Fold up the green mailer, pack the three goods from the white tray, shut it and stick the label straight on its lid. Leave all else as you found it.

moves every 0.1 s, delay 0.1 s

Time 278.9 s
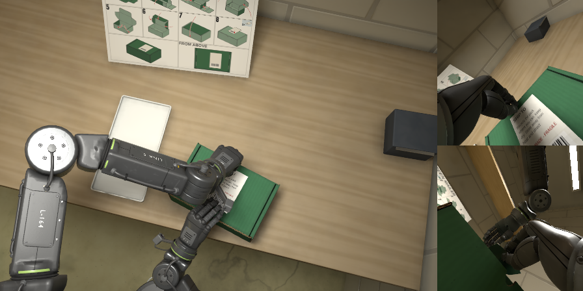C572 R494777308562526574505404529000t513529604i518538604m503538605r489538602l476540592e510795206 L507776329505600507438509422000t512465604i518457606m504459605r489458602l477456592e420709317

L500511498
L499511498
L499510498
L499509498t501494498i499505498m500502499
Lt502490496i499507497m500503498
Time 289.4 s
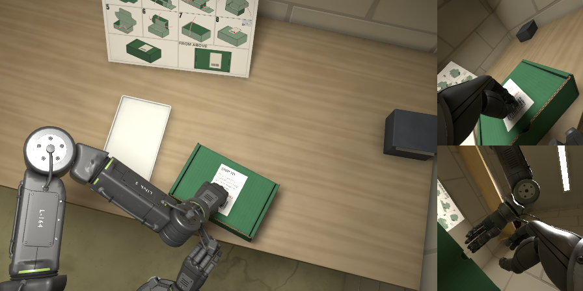C572 R493773282561526575505404529024t513521604i517557606m504557605r489558602l477560592e516793186 L498778308506600507438509422000t512461603i519458606m503459605r489458602l477456592e417710317

L476453532t500523501i500483500m500482501r500484500l499484500
L463464538t500522501i501481500m500481500r500482500l501485499
L455473541i499486499m500488499r500489499l501491499
L450481542m500494499l501494500e439496481
L451487539i499498500m500498500
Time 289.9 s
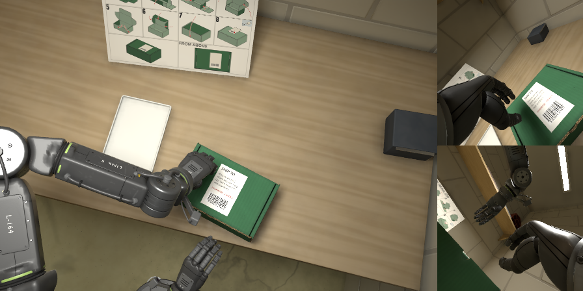C572 R493773282561525575505404529024t513521604i517557606m504557605r489558602l477560592e516793186 L487760321506600507438509422032t512483604i519439606m503439605r489438603l477437592e398699312

L465493527i499500500l500499500
L482497513
hold
hold
hold
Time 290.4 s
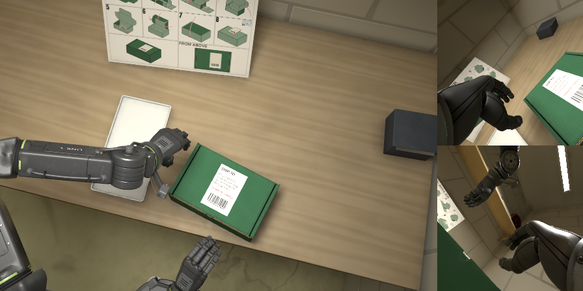C572 R493773282561525575505404529024t513521604i517557606m504557605r489558602l477560592e516793186 L474757332506600507438509422036t512485604i517437605m503437605r489437602l477435592e383699307

hold
hold
hold
hold
hold
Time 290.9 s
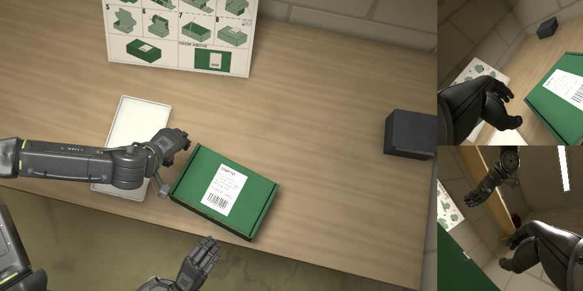C572 R493773282561525575505404529024t513521604i517557606m504557605r489558602l477560592e516793186 L474757332506600507438509422036t512485604i517437605m503437605r489437602l477435592e383699307

hold
hold
hold
hold
hold
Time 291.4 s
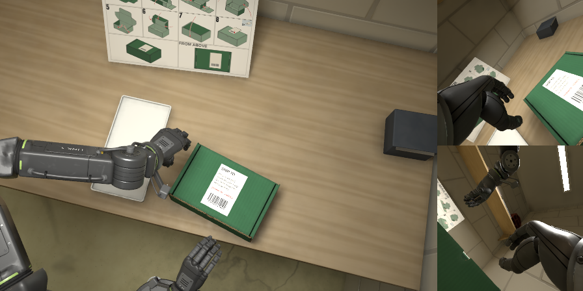C572 R493773282561526575505404529024t513521604i517557606m504557605r489558602l477560592e516793186 L474757332506600507438509422036t512485604i517437605m503437605r489437602l477435592e383699307

done
